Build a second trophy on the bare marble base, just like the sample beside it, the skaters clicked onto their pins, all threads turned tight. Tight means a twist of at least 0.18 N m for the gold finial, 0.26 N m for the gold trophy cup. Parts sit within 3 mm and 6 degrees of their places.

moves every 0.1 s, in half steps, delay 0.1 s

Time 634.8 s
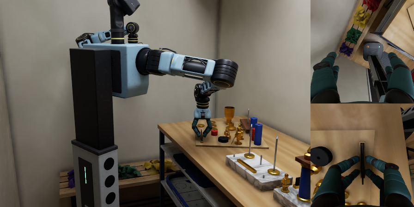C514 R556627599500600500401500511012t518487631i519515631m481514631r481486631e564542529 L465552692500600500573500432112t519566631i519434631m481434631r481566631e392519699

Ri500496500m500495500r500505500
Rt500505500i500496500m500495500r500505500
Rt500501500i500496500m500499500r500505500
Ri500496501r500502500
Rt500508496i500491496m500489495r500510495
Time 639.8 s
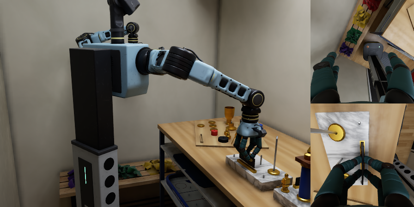C514 R584617506500600500404500472000t518495630i519508630m481507631r481494630e517528489 L465552692500600500573500432112t519566631i519434631m481434631r481566631e392518699

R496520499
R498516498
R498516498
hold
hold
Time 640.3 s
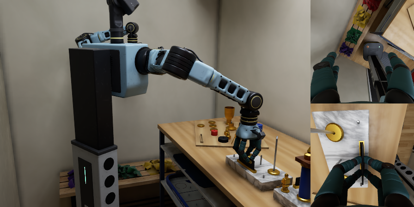C514 R584619506501600500404501472000t518495630i519508630m481507631r481494630e518528489 L465552692500600500573500432112t519566631i519434631m481434631r481566631e392518699

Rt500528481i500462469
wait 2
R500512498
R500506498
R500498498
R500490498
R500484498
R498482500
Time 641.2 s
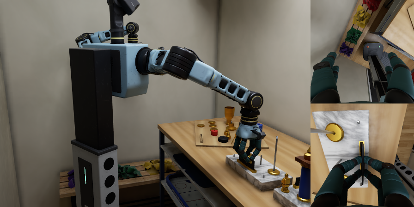C514 R584618506501600500404501472000t518495630i519508630m481507631r481494630e518528489 L465552692500600500573500432112t519566631i519434631m481434631r481566631e392519699

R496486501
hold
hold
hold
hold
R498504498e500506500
